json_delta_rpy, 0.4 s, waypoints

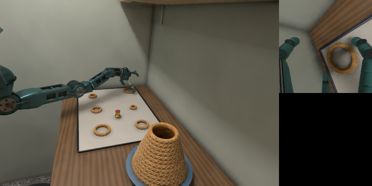R 886 13 74, 67 -4 -74, -74 5 -67, 138, tips 0 -77 153, 67 39 153, -67 39 152. Base. Camera -3 -859 583, 68 60 -43, 68 -73 7

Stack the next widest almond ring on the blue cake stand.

{"arm": {"position": {"x": 0.0, "y": 1.1, "z": -21.7}, "rotation": {"roll": -0.7, "pitch": -0.2, "yaw": 0.0}, "grip": 0.87, "thumb": {"thumb_x": 0.0, "thumb_y": 5.0, "thumb_z": 0.0}, "index": {"index_x": -4.0, "index_y": -2.0, "index_z": 0.0}, "middle": {"middle_x": 3.6, "middle_y": -2.4, "middle_z": 0.8}}}
